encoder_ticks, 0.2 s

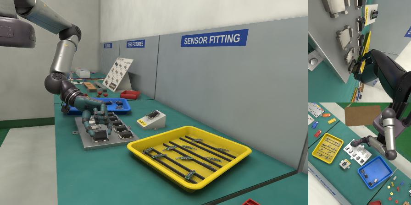R joints -46 108 -29 122 45 -50 3, 337 -196 843, 2 -80 -60, 100 2 0, 21, tips 15 24 125, 15 77 126, 6 44 66, -10 42 59, -22 41 53. Torso joints 863. Base. Camera 208 -797 1096, 46 86 -23, 89 -46 7
1519,3276,1717,3431,2563,1483,2086,21,15,24,125,15,77,126,6,44,66,-10,42,59,-22,41,53,863,0,0,2048

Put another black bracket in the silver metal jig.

1533,3276,1727,3419,2574,1471,2063,7,15,29,124,16,72,125,6,44,66,-10,42,59,-21,41,53,864,0,0,2048
